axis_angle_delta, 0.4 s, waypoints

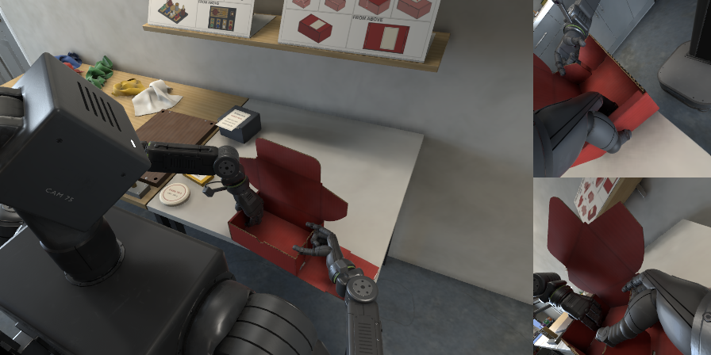R 452 -89 74, 0 100 -7, 100 0 0, 48, tips 19 -2 104, 13 81 106, 5 36 63, -8 34 56, -18 33 50. L 472 101 25, 5 29 -95, 13 95 30, 5, tips 13 -32 102, 18 -49 103, 3 -50 103, -10 -49 102, -23 -48 91. Base. Camera -62 -314 817, 62 38 -69, 46 -89 -8

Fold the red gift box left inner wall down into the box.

right position: 0.1 -0.1 -0.7; rotation: 0.56 0.83 -0.06 0.4; gripper: 5.2; thumb: -1.1 -0.3 -0.1; index: -0.4 -0.1 -0.1; middle: 0.1 0.1 0.0; ring: 0.0 0.1 0.0; little: 0.0 0.0 0.0
left position: 0.0 0.0 -0.7; rotation: -0.98 0.19 0.01 13.1; gripper: 0.0; thumb: 0.3 -2.4 -1.1; index: -0.1 1.2 -0.4; middle: 0.0 0.4 -0.1; ring: 0.0 0.4 -0.1; little: 0.0 0.0 0.0
base: 0.0 0.0 0.0
